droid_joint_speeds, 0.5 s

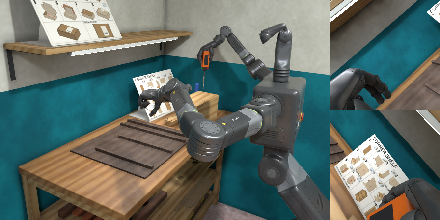R joints 97 57 -44 62 79 -95 -19, 548 -479 376, 6 1 -100, 94 35 6, 35, tips 1 22 122, 22 68 125, 6 75 126, -13 68 122, -28 68 109. L joints 86 77 -68 126 58 -52 44, 497 270 272, 41 -11 -91, -88 23 -42, 38, tips 15 -20 124, 24 -73 125, 6 -73 125, -10 -40 66, -21 -39 60. Torso joints 263. Base. Camera -141 1244 689, 46 -82 -34, -86 -50 3

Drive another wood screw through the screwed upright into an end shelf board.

[-0.13, 0.07, 0.03, 0.13, 0.03, 0.09, 0.05, 0.79, 0.000, 0.000, 0.000, 0.000, 0.000, 0.000, 0.000, 0.000, 0.000, 0.000, 0.000, 0.000, 0.000, 0.000, 0.000, 0.00, 0.00, 0.00, 0.00, 0.00, 0.00, 0.00, 0.60, 0.000, 0.000, 0.000, 0.000, 0.000, 0.000, 0.000, 0.000, 0.000, 0.000, 0.000, 0.000, 0.000, 0.000, 0.000, 0.000, 0.000, 0.000, 0.000]
